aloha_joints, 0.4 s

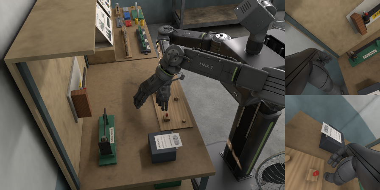R joints 87 50 -91 127 72 -53 23, 428 -61 107, 1 1 -100, 52 85 1, 19, tips 13 23 104, 20 55 106, 5 55 105, -8 34 55, -18 33 50. L joints 139 29 -118 92 101 -68 58, 563 111 350, 0 0 -100, -100 0 0, 81, tips 13 10 103, 18 -89 104, 3 -90 105, -11 -90 102, -24 -88 86. Torso joints 697. Base. Camera 742 716 941, -18 -72 -67, -96 29 -4
[2.427, 0.511, -2.066, 1.600, 1.757, -1.181, 1.006, 1.00, 0.013, 0.010, 0.103, 0.018, -0.089, 0.104, 0.003, -0.090, 0.105, -0.011, -0.090, 0.102, -0.024, -0.088, 0.086, 1.512, 0.876, -1.588, 2.212, 1.261, -0.927, 0.398, 0.24, 0.013, 0.023, 0.104, 0.020, 0.055, 0.106, 0.005, 0.055, 0.105, -0.008, 0.034, 0.055, -0.018, 0.033, 0.050, 0.697, 0.000, 0.000, 0.000]

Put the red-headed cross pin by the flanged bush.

[2.427, 0.511, -2.066, 1.600, 1.756, -1.181, 1.007, 1.00, 0.013, 0.010, 0.103, 0.018, -0.089, 0.104, 0.003, -0.090, 0.105, -0.011, -0.090, 0.102, -0.024, -0.088, 0.086, 1.504, 0.879, -1.597, 2.227, 1.271, -0.928, 0.364, 0.24, 0.013, 0.023, 0.104, 0.020, 0.055, 0.106, 0.005, 0.055, 0.105, -0.009, 0.034, 0.055, -0.018, 0.032, 0.050, 0.697, 0.000, 0.000, -0.001]
